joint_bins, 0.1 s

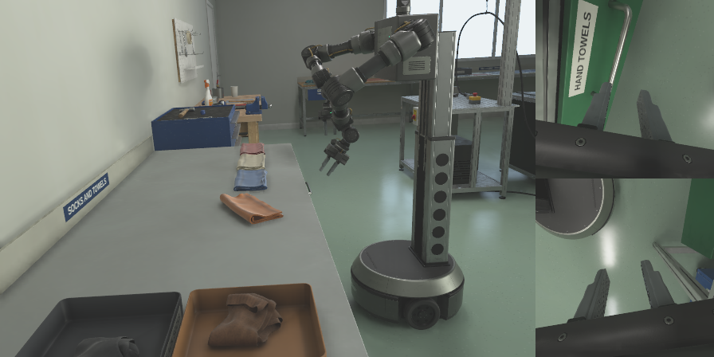R joints 81 28 -120 123 -60 -24 78, 354 -187 903, -2 7 -100, 98 21 0, 40. L joints 61 -1 -132 90 -50 -65 94, 423 62 766, 58 0 -81, -81 -5 -58, 33. Torso joints 869. Base. Camera 736 2097 1321, -2 -96 -27, -100 3 -5

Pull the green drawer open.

128 128 128 128 128 128 128 93 122 124 117 109 155 129 108 76 128 128 128 128
